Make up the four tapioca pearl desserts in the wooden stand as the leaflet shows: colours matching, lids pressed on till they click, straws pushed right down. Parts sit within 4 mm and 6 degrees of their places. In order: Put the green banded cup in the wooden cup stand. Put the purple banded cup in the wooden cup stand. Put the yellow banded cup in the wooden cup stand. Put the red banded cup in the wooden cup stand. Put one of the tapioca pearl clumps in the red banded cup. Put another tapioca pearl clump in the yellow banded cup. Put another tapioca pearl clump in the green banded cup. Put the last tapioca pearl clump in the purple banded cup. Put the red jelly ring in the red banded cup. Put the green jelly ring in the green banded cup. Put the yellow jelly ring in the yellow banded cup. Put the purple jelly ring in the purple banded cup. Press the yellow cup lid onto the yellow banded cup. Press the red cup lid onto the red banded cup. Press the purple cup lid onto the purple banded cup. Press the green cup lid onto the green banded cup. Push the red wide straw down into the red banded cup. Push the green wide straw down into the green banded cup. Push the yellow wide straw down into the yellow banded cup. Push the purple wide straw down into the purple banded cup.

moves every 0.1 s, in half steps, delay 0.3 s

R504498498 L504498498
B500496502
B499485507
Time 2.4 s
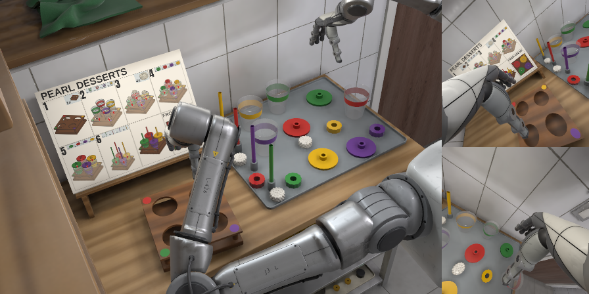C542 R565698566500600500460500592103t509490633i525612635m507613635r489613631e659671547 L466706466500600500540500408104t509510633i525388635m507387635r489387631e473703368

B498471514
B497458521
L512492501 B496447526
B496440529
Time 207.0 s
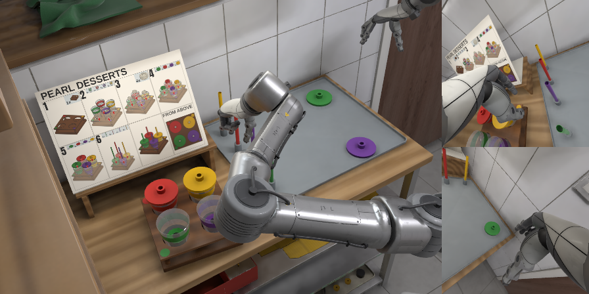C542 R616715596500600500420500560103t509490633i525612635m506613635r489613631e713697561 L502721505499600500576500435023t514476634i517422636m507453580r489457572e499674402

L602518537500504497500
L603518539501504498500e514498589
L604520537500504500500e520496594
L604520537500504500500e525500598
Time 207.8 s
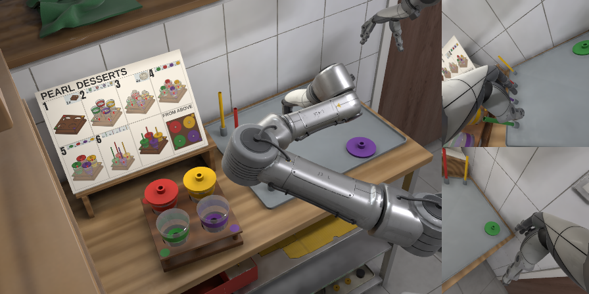C542 R616715596500600500420500560103t509490633i525612635m506613635r489613631e713697561 L546729521499600500573501431023t514476634i517422636m507453580r489457572e506673439

L601522535500504500500
L601524535501504498500
L595530533501504498500
L585540530e560522574
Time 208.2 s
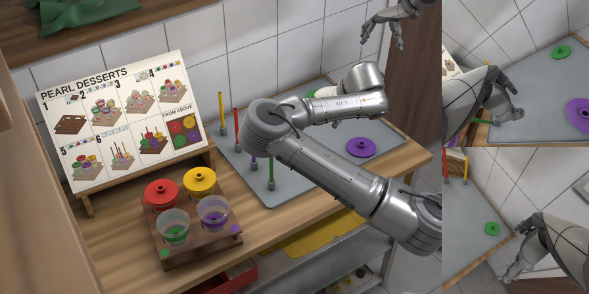C542 R616715596500600500420500560103t509490633i525612635m506613635r489613631e713697561 L570735530499600500571501430023t514476634i517422636m507453580r489457572e517674459

L569554524501502498500e551530562
L557566517501502498500
L537580510
L521586505
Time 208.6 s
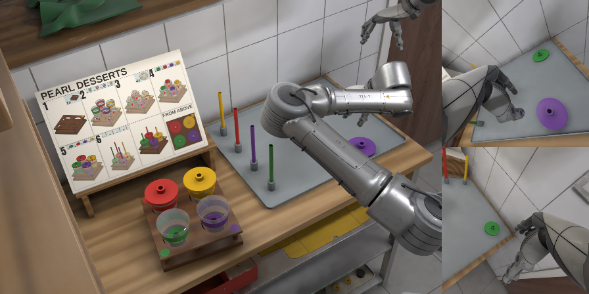C542 R616715596500600500420500560103t509490633i525612635m506613635r489613631e713697561 L589744537499600500570500428023t514476634i517422636m507453580r489457572e530678475

L507564500501502498500
L502534497
L500512497
hold
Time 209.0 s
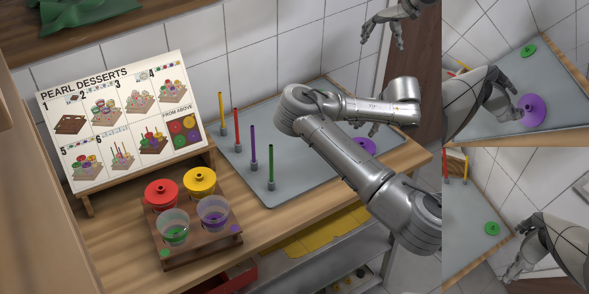C542 R616715596500600500420500560103t509490633i525612635m506613635r489613631e713697561 L594759538500600499569500428023t514476634i517422636m507453580r489457572e534689481

L500498497
hold
hold
hold
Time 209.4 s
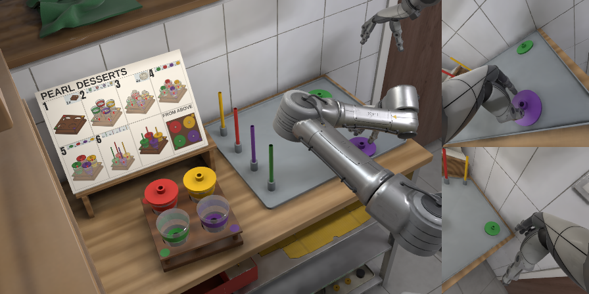C542 R616715596500600500420500560103t509490633i525612635m506613635r489613631e713697561 L595762538500600500569500427023t514476634i517422636m507453580r489457572e534691482

L498498496
hold
L497498498
hold
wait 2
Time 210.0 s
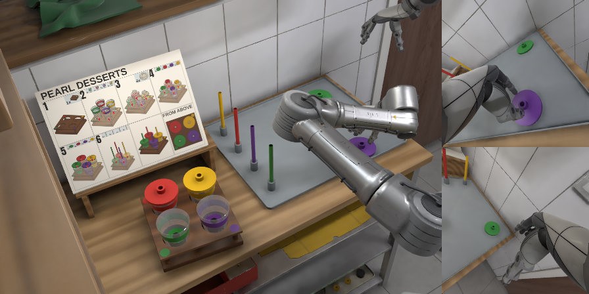C542 R616715596500600500420500560103t509490633i525612635m506613635r489613631e713697561 L594762538500600500569500427023t514476634i517422636m507453580r489457572e534691481

L498512496
L497528498e500516503
L497532498
L498526499
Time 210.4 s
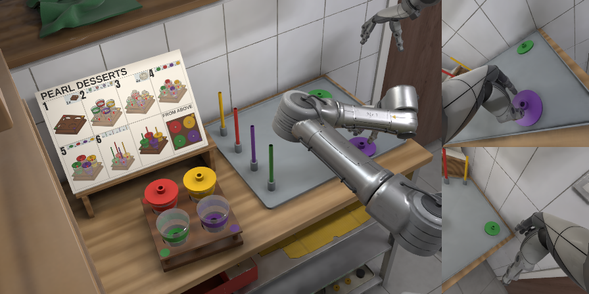C542 R616715596500600500420500560103t509490633i525612635m506613635r489613631e713697561 L594764538500600500569500427023t514476634i517422636m507453580r489457572e533691481

L500518497
L500510497
hold
L500500497
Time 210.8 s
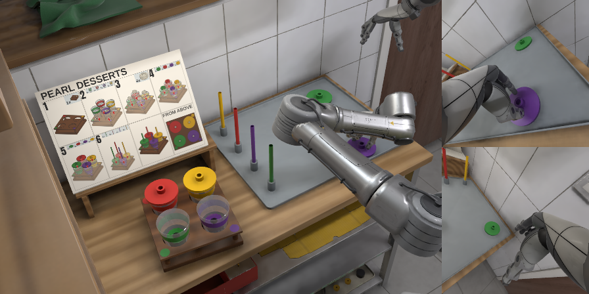C542 R616715596500600500420500560103t509490633i525612635m506613635r489613631e713697561 L594769539500600500569500427023t514476634i517422636m507453580r489457572e534695482

hold
Li499500500
Lt500497500i499502500
Lt501494500i500505500
Lt501494500i500506500
Lt501494500i500507500
Lt501495500i500507500
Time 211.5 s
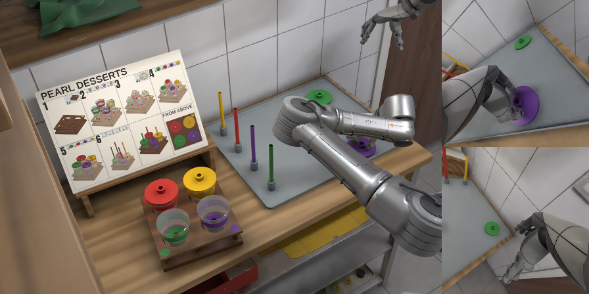C542 R616715596500600500420500560103t509490633i525612635m506613635r489613631e713697561 L594769538500600500569500427021t514475635i516423636m507453580r489457572e534695482

Lt500500499i500507500
Li501508499
Li501509499
Lt500501500i501508499
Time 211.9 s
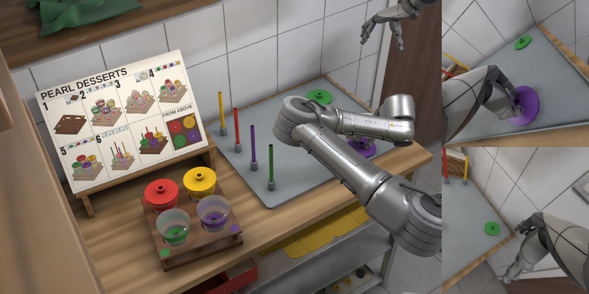C542 R616715596500600500420500560103t509490633i525612635m506613635r489613631e713697561 L594769538500600500569500427013t515469635i516429636m507453580r489457572e534695482

Lt500499500i501503499
Lt500493499i501507497m500500498r500500498
Lt501486497i502511496m500500496r500500497
L500496497t501485496i502513495r500500497
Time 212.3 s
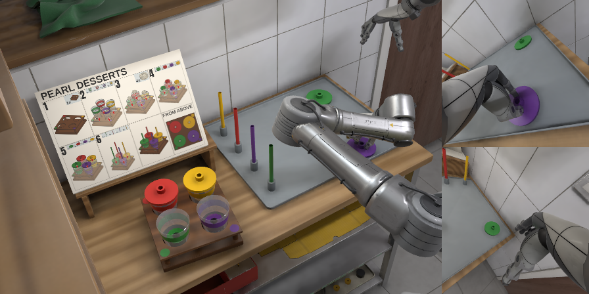C542 R616715596500600500420500560103t509490633i525612635m506613635r489613631e713697561 L593769539500600500569500427011t515471634i517435636m507453580r489457572e534695482

L500486497t501485496m500500497r500500497
L498470496t501486497i502514496m500500497r500500497
L494438495500498500500t501486497m500500497r500500497
L488408493500496500500t501486496m500500497r500500497e491438481
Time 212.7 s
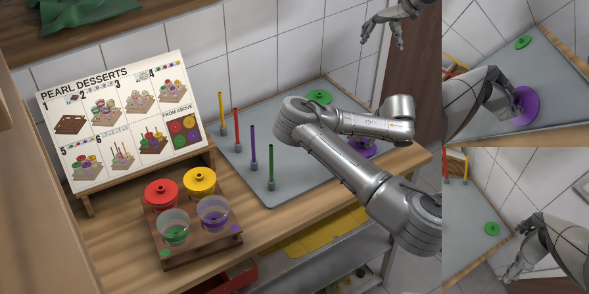C542 R616715596500600500420500560103t509490633i525612635m506613635r489613631e713697561 L594769538500600500569500427009t515469634i517436635m507453577r489457568e534695482

L475396487500494500500t501486496m500500497r500499497e484432471
L464400481500494500500t501486496m500500497r500499497e477436461
L449410475500494500500t501486496i502514495m500500497e465446450
L437416471499492502500t501486496m500500497r500499498e463448443
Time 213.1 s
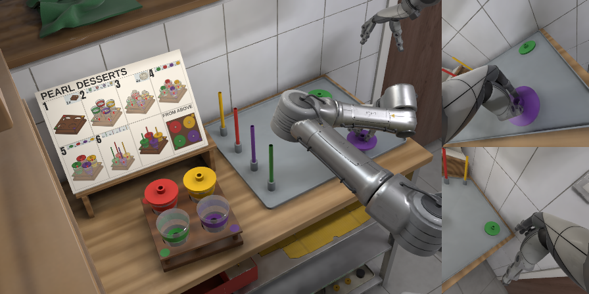C542 R616715596500600500420500560103t509490633i525612635m506613635r489613631e713697561 L591752537500600500570500429009t515469634i517436636m507453573r489456564e531683478

L426426468499490502500t501486496m500499497
L420434464500488500500t501486496r500499499
L412442458500488500500t501486496r500498499
L406448453499486502500t501486496
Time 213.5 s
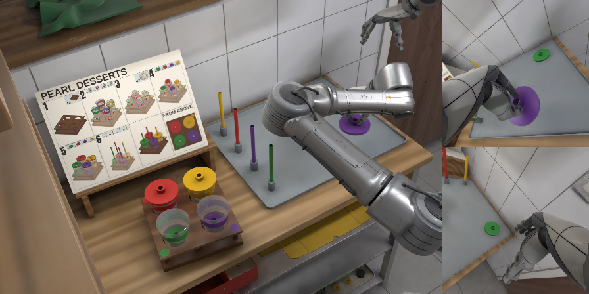C542 R616715596500600500420500560103t509490633i525612635m506613635r489613631e713697561 L580736533500600501574500432009t515469634i517436636m507452569r489455561e523672466

L403458449499484502500t501486496
L403466446499482502500t501486496i502513495e460486413
L404474442497480500500t501486496e464490411
L405476437498480499500t501486496e467496409
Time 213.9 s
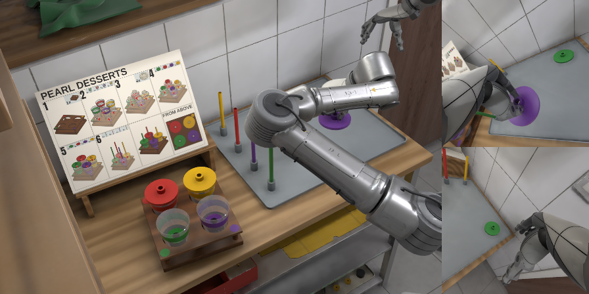C542 R616715596500600500420500560103t509490633i525612635m506613635r489613631e713697561 L561725524500600501580501440009t515469634i517436636m507451568r489453560e512668448

L407482434500480500500t501486496e472502410
L408486430499478502500t501486496
L409492428499476502500t501486496
L410494429499476502500t501486496
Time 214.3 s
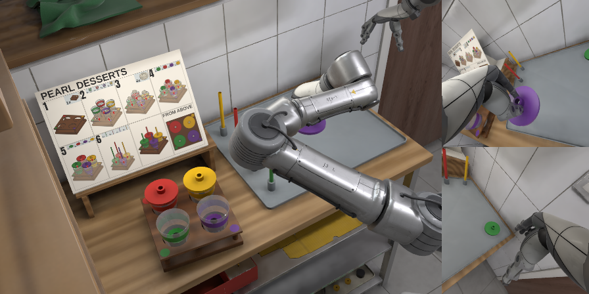C542 R616715596500600500420500560103t509490633i525612635m506613635r489613631e713697561 L541719513501600501587500451009t515469634i517436635m507451568r489453560e505666428

L412496428499476502500t501486496
L413498426499476502500t501486496
L414502424499476502500t501486496e499510417
L414504422499474502500t501486496e504508421
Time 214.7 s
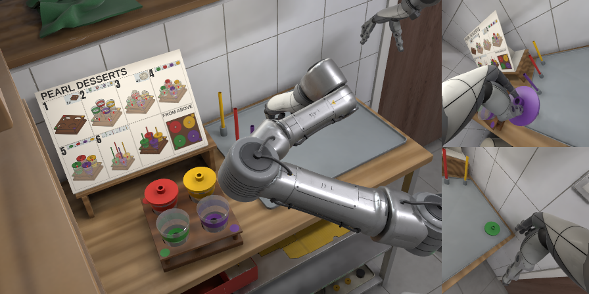C542 R616715596500600500420500560103t509490633i525612635m506613635r489613631e713697561 L519718496500600500595500469009t515469634i517436635m507451568r489453560e501669408

L415506423500474500500t501486496
L415508423500474500500t501486496
L417514424499474502500t501486496
L420522426499474502500t501486496
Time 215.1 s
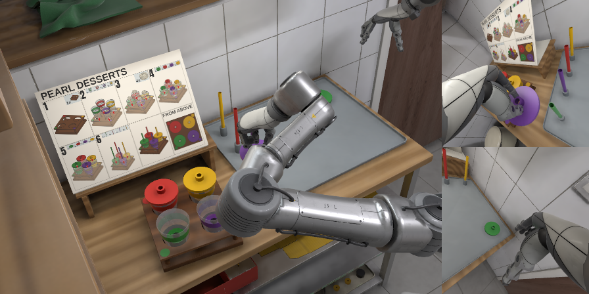C542 R616715596500600500420500560103t509490633i525612635m506613635r489613631e713697561 L503719482500600500599500484009t515469634i517436635m507451568r489453560e501671390

L428532432499476502500t501486496
L439540441500478503500t501486496
L455550457500482503500t501486496
L471556471499488502500t501486496
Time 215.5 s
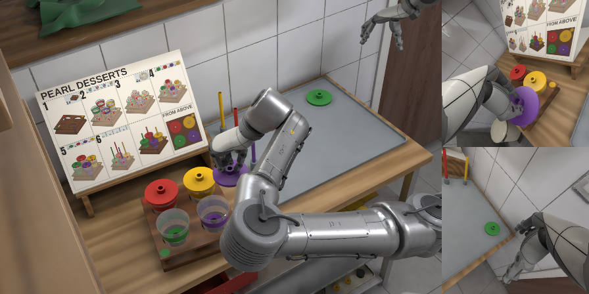C542 R616715596500600500420500560103t509490633i525612635m506613635r489613631e713697561 L485723467501600500600499503009t515469634i517436635m507451568r489453560e503675376

L488546486t501486496
L498530493t501486496
L502516497502498501500t501486496
L503508500t501486496
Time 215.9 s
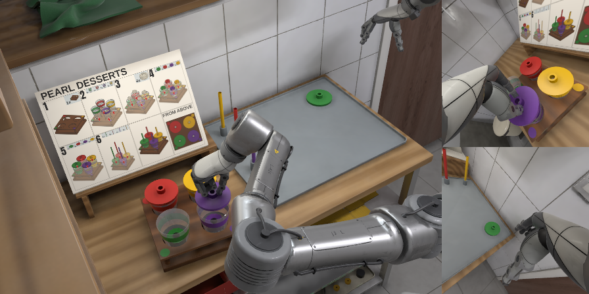C542 R616715596500600500420500560103t509490633i525612635m506613635r489613631e713697561 L476734459500600500599500514009t515469634i517436635m507451568r489453560e504678373

Lt501486496
Lt501486496
Lt501486496
Lt501486496i502513496
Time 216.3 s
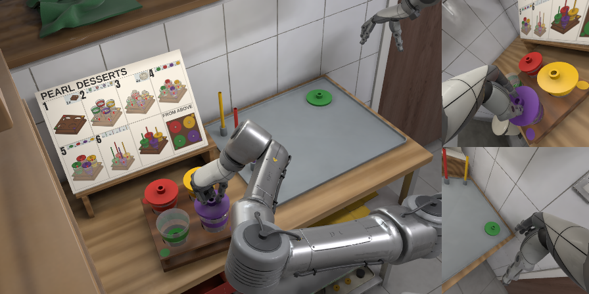C542 R616715596500600500420500560103t509490633i525612635m506613635r489613631e713697561 L476738459500600500599500515009t515469634i517436635m507451568r489453560e504678373

Lt501486496
Lt501486496
Lt501486496
Lt501486496
L503498500t501487496
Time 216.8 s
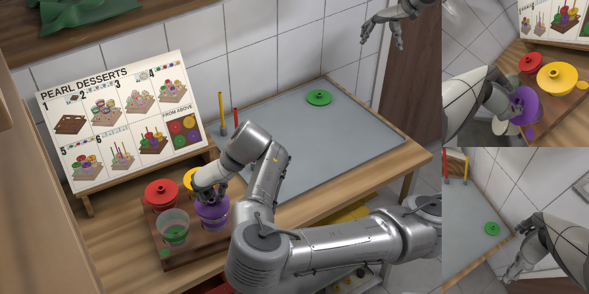C542 R616715596500600500420500560103t509490633i525612635m506613635r489613631e713697561 L476738459500600500599500515009t515469634i517436636m507452568r489453560e504678373

Lt501487496
Lt501487496
L503498500t501487496
Lt501487496
Lt501487496
L504502498500500503500t501487496
L505506496501500506500t501487497
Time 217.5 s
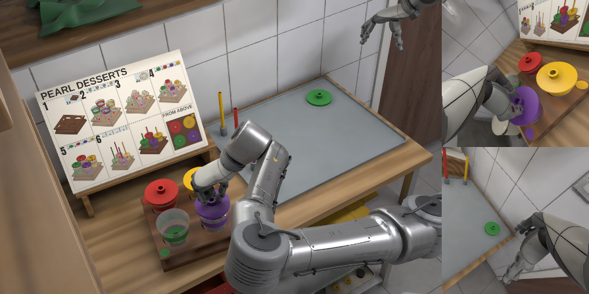C542 R616715596500600500420500560103t509490633i525612635m506613635r489613631e713697561 L476738459500600500599500515009t515469633i517436636m507452568r489453560e503678373

L505508496501500506500t501487497
L504510498t501487497
L503510500500500503500t501486496
L501512498t501486496
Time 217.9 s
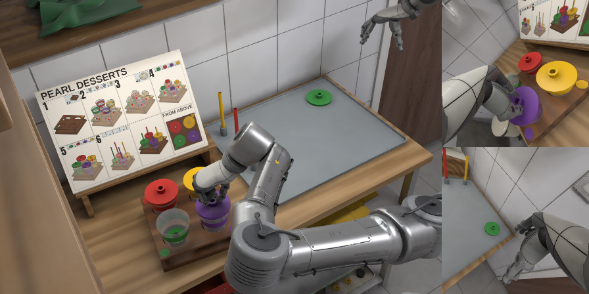C542 R616715596500600500420500560103t509490633i525612635m506613635r489613631e713697561 L476739459497600501599503515009t515469634i517436636m507452568r489453560e503679373

L501514498t501486496
L501514498t500487496
L501520498t500487496
L501526498t500487497
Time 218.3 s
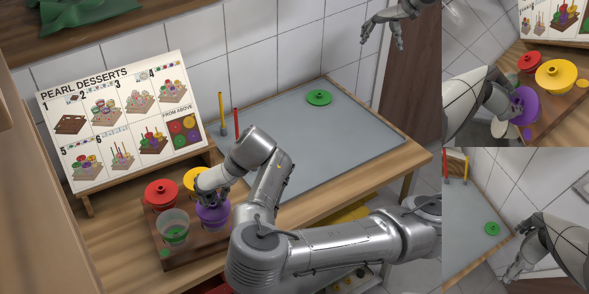C542 R616715596500600500420500560103t509490633i525612635m506613635r489613631e713697561 L476741459496600501599504515009t516468633i517435636m507452568r489453560e503680373

L501526498t501488497i503515494e497500508
L500528497t501488498i503515495
L500522497t501488498
L500510497t501488498
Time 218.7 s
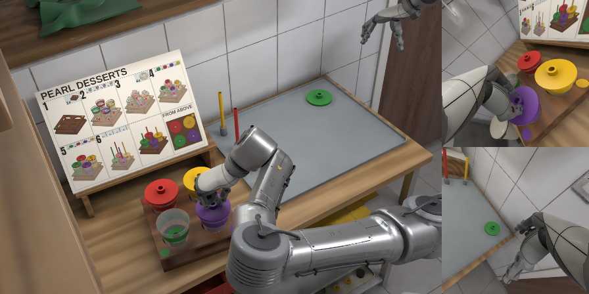C542 R616715596500600500420500560103t509490633i525612635m506613635r489613631e713698561 L477741459495600502599505515009t516468633i517435636m507452568r489453560e503679373

L500500497t501489497
L500492497t501489497
L501488498t501488497
L504488498t501487497
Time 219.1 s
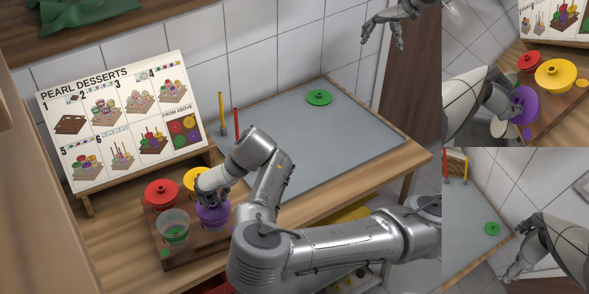C542 R616715596500600500420500560103t509490633i525612635m506613635r489613631e713698561 L476741459496600501599504515009t516468634i518435636m507452568r489453560e503679373

Lt501486496i501514495
L501494498t501486496
Lt501486496
Lt501486496
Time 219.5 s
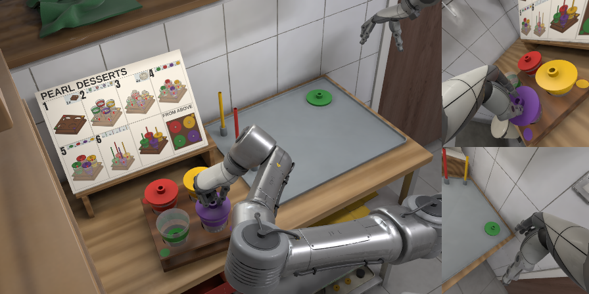C542 R616715596500600500420500560103t509490633i525612635m506613635r489613631e713697561 L477740459496600501599504515009t515469634i518436636m507452568r489453560e503679373

Lt501486496
Lt501486496
Lt501486496
Lt501486496
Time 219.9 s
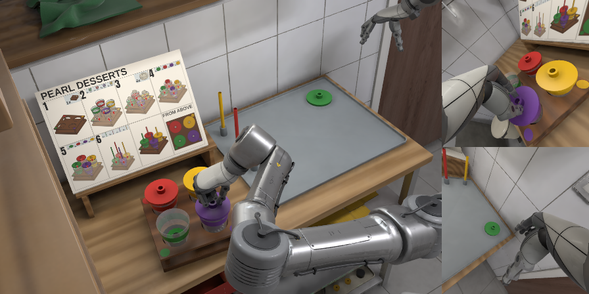C542 R616715596500600500420500560103t509490633i525612635m506613635r489613631e713697561 L476740459496600501599504515009t515469634i517436636m507452568r489453560e503679373

Lt501486496
Lt501486496
Lt501486496
Lt501486496
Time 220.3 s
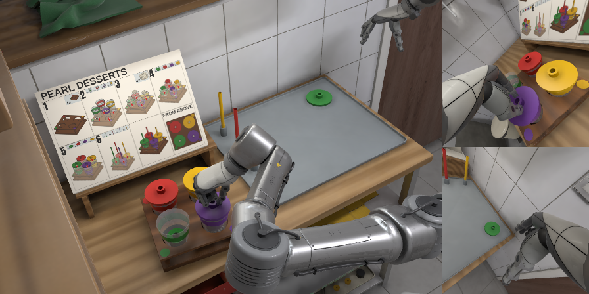C542 R616715596500600500420500560103t509490633i525612635m506613635r489613631e713697561 L476740459496600501599504515009t515469634i517436636m507452568r489453560e503679373

Lt501486496
Lt501486496
Lt501486496
L500502497501500498500t501486496
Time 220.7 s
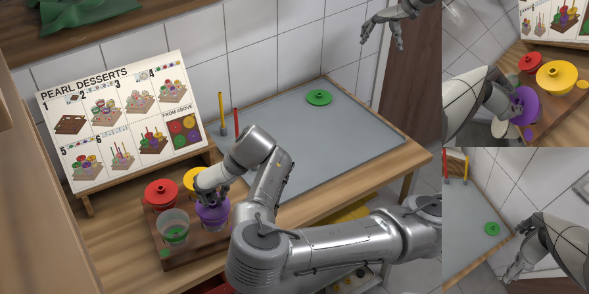C542 R616715596500600500420500560103t509490633i525612635m506613635r489613631e713697561 L476740459496600501599504515009t515469634i517436636m507452568r489453560e503679373

L498504496501500496500t501486496
L500506497t501486496
Lt501486496
Lt501486496
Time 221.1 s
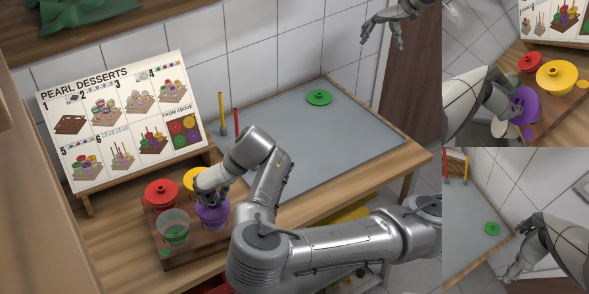C542 R616715596500600500420500560103t509490633i525612635m506613635r489613631e713697561 L476741459498600501599502515009t515469634i517436636m507452568r489453560e504679372

L501498498t501486496
Lt501486496
Lt501486496i502513496
Lt499509500i500497500
Lt498512501
Lt498512501
Lt498512500i499497500
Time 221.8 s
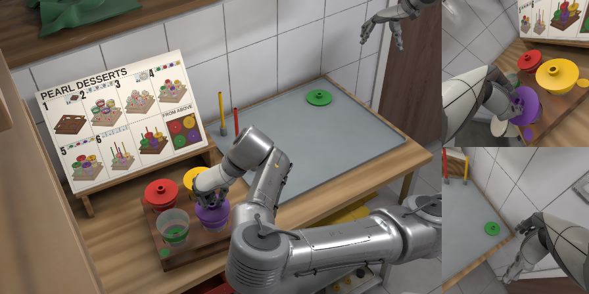C542 R616715596500600500420500560103t509490633i525612635m506613635r489613631e713697561 L476741459498600501599502515009t515469634i517436636m507452568r489453560e504679372

Lt499506499i499497500
Lt499505499i500497500
Lt500500499i501497500
Lt500499500i501497500
